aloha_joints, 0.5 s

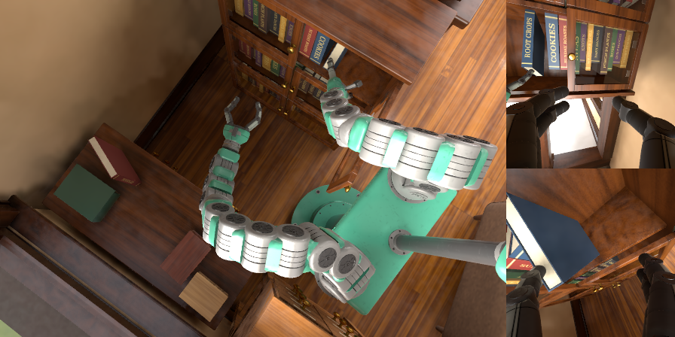R joints -18 5 -14 35 -35 12 -101, 481 -307 192, 25 -69 -69, -83 21 -51, 126, tips 0 -73 146, 12 74 147, -12 74 147. L joints -5 17 22 27 73 23 111, 673 -22 203, 35 -94 1, 94 35 -3, 59, tips 0 39 145, 12 -38 146, -12 -38 147. Camera 375 275 1336, 12 -12 -99, -77 -64 -1
[-0.091, 0.292, 0.378, 0.469, 1.275, 0.397, 1.933, 0.47, 0.000, 0.039, 0.145, 0.012, -0.038, 0.146, -0.012, -0.038, 0.147, -0.313, 0.079, -0.246, 0.604, -0.604, 0.206, -1.767, 1.00, 0.000, -0.073, 0.146, 0.012, 0.074, 0.147, -0.012, 0.074, 0.147]

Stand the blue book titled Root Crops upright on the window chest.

[-0.262, 0.304, 0.357, 0.469, 1.316, 0.419, 1.876, 0.48, 0.000, 0.040, 0.145, 0.012, -0.038, 0.146, -0.012, -0.038, 0.147, -0.292, 0.082, -0.226, 0.600, -0.617, 0.211, -1.796, 0.91, 0.000, -0.054, 0.151, 0.012, 0.074, 0.147, -0.012, 0.074, 0.147]
